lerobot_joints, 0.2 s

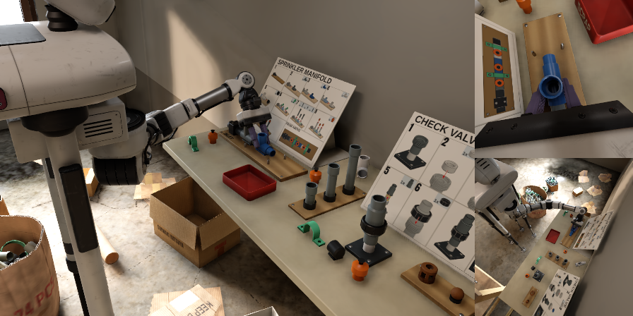R joints -62 77 67 66 76 103 83, 784 210 45, 0 -57 -82, -100 1 0, 33. Torso joints 518. Base. Camera 38 -832 664, 47 75 -47, 85 -52 1
{"j1.pos": -62.1, "j2.pos": 77.0, "j3.pos": 67.5, "j4.pos": 66.3, "j5.pos": 75.6, "j6.pos": 102.7, "j7.pos": 83.0, "grip.pos": 30, "t1.pos": 518.2, "forward.pos": 0.0, "left.pos": 0.0, "turn_left.pos": 0.0}

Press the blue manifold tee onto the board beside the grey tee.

{"j1.pos": -62.0, "j2.pos": 77.8, "j3.pos": 67.4, "j4.pos": 63.8, "j5.pos": 75.8, "j6.pos": 103.6, "j7.pos": 84.9, "grip.pos": 0, "t1.pos": 518.2, "forward.pos": -0.1, "left.pos": 0.0, "turn_left.pos": 0.0}
